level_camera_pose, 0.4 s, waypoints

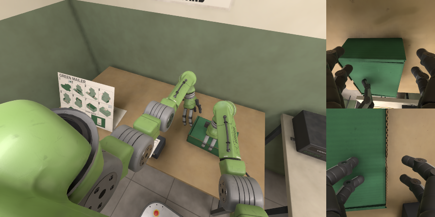R 252 720 367, -3 100 -6, -49 -7 -87, 70, tips 18 -44 145, 18 43 145, -18 43 145, -18 -38 145. L 182 708 520, 23 93 -27, 57 9 82, 120, tips 18 68 147, 18 -68 146, -18 -60 149, -18 66 147. Base. Camera 817, 0 77 64, 100 0 0
R563680342497600494451493413070t500500500i500500500m500500500r500500500 L546677380523593473557509582120t500500500i500500500m500500500r500500500 B500500500

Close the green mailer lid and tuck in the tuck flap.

R563679342496600493451492413058t500507492i500492489m500492489r500505489 L545677380523593473557509582108t500493500i500505500m500498498r500497500
